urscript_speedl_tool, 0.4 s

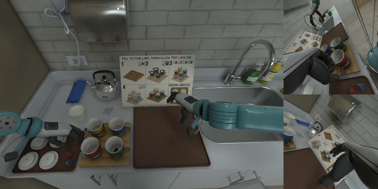R 145 474 350, -11 97 24, -39 -26 88, 88, tips 15 -5 124, 24 98 125, 6 98 125. L -293 537 242, -1 100 0, -90 -1 -43, 32, tips 15 -23 124, 24 -70 125, 6 -70 125. Base. Head -12 47. Camera 676, 0 73 68, 100 0 0

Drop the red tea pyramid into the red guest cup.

speedl(in_tool([0.000, 0.000, 0.000, 0.00, 0.00, 0.00]), a=5) # right
rq_move(22) # right
set_thumb([0.000, 0.000, 0.000]) # right
set_index([0.000, 0.000, 0.000]) # right
set_middle([0.000, 0.000, 0.000]) # right
speedl(in_tool([-0.038, 0.101, 0.113, 0.02, 0.01, 0.82]), a=5) # left
rq_move(168) # left
set_thumb([0.000, 0.000, 0.000]) # left
set_index([0.000, 0.000, 0.000]) # left
set_middle([0.000, 0.000, 0.000]) # left
set_base([0.000, 0.000, 0.000])
set_head([0.00, 0.00])
